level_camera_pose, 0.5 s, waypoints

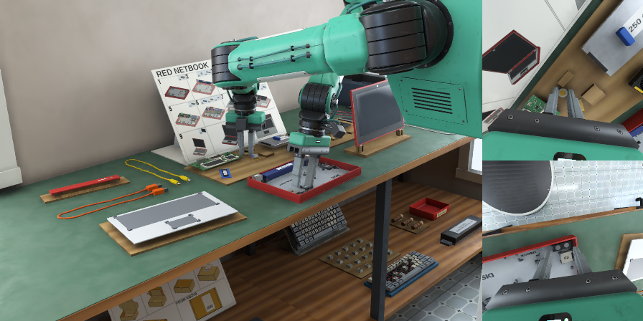R 136 540 1341, -19 96 -19, -69 -26 -68, 42. L -3 564 1663, 0 100 1, 95 1 -30, 18. Base. Camera 582, -1 34 94, 100 3 0
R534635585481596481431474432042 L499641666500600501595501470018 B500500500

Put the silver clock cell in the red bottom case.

R541627603478597495406478473045 L499641666499600501595501470013
